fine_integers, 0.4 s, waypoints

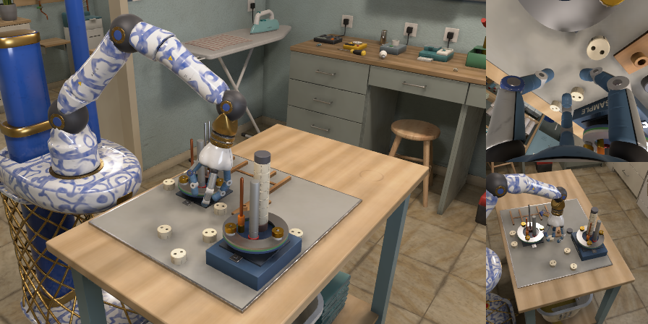R 525 68 914, -15 -23 -96, 97 15 -19, 46, tips 0 -31 147, 27 15 147, -27 15 147. Base. Camera 1228 -717 1538, -53 72 -45, 80 60 1
52470,6846,91438,19845,23509,-4348,4589,0,-3110,14678,2664,1521,14678,-2707,1523,14684,0,0,0

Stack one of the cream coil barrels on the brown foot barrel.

48805,-4436,88376,18666,25340,-63,4545,0,-3201,14683,2687,1488,14614,-2763,1537,14679,0,1,-1
